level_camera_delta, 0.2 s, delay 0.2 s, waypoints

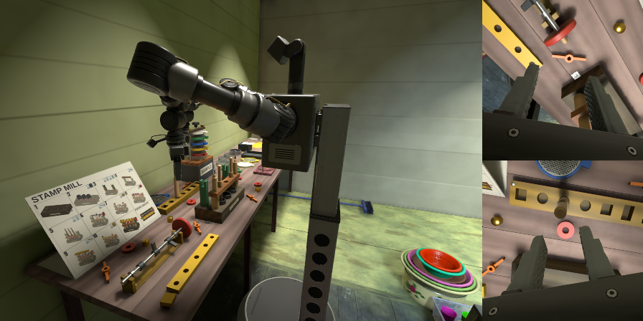R -316 323 1147, -19 98 0, -3 -1 100, 36. L -240 313 838, 0 100 0, -34 0 94, 50. Base. Camera 591, 0 29 96, 100 -1 0

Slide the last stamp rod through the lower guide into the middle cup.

R493518500499504502500 L501500500501501499500 B500500500
